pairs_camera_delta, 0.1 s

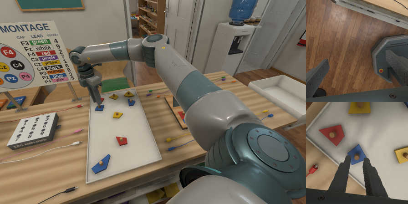R -315 -4 748, 0 76 66, 81 38 -44, 28. L -528 334 110, 0 75 66, 71 -46 53, 128. Base. Head -45 41. Camera 554, 0 -75 -66

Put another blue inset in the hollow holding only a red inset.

R: position x=-1 y=+4 z=+4 rotation rx=+0.3 ry=-0.2 rz=+0.3 | L: position x=+0 y=+0 z=+0 | base forward=+0 left=+0 turn_left=+0.0 | head pan=+0.1 tilt=+0.0
